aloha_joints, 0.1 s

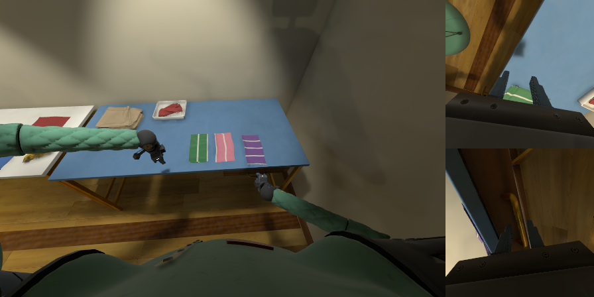R joints 1 45 -50 105 -25 -45 -10, 595 -278 738, 79 0 -62, -62 0 -79, 30. L joints 85 59 -120 117 59 -57 0, 636 312 959, 17 0 -99, 93 33 16, 44. Torso joints 916. Base. Camera 136 -4 1668, 61 -4 -79, -6 -100 0
[1.477, 1.024, -2.089, 2.047, 1.029, -1.003, -0.007, 0.40, 0.022, 0.790, -0.867, 1.826, -0.443, -0.787, -0.179, 0.27, 0.916, 0.000, 0.000, 0.000]

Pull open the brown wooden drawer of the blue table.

[1.477, 1.024, -2.089, 2.048, 1.029, -1.003, -0.006, 0.40, 0.037, 0.774, -0.869, 1.793, -0.439, -0.771, -0.184, 0.27, 0.916, 0.000, 0.000, 0.000]
